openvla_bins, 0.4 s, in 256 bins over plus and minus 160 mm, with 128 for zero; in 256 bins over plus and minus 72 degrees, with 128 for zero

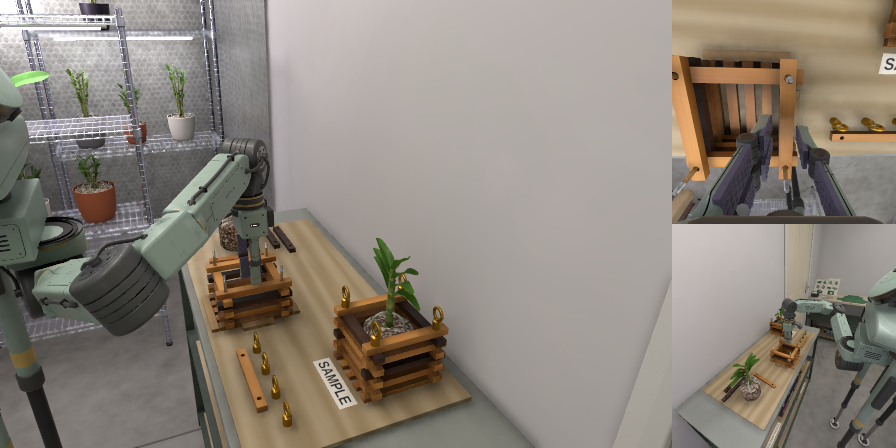R -172 100 998, 0 93 37, 41 34 -85, 26. Base. Camera 1454, 2 -91 -41

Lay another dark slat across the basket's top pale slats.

132 73 169 129 96 115 56 128 128 128
